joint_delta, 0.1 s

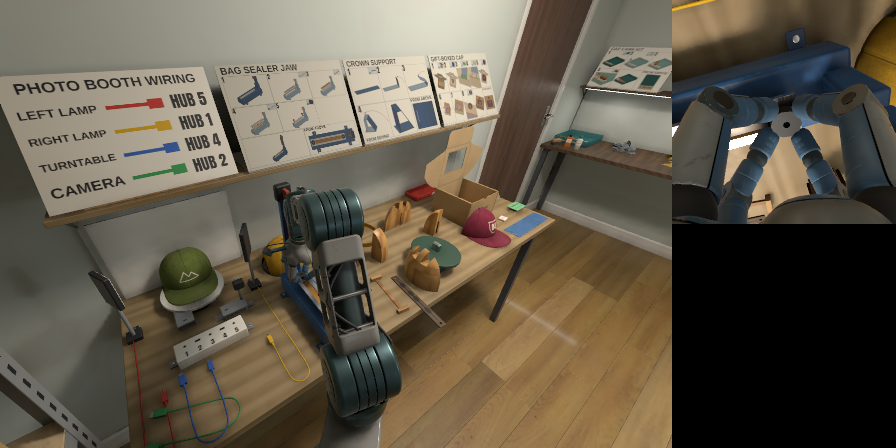R joints 64 -32 25 98 0 49 43, 505 -383 106, 12 -8 -99, 24 -96 10, 25, tips 0 -20 157, 24 0 157, 0 24 158, -20 0 157. Torso joints 538. Base. Head -52 33. Camera -6 93 750, 51 -66 -55, -79 -61 0

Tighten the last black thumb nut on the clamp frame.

R496511508477491528504506t500497500i502500500m500503500r497500500 B500500500 E500501
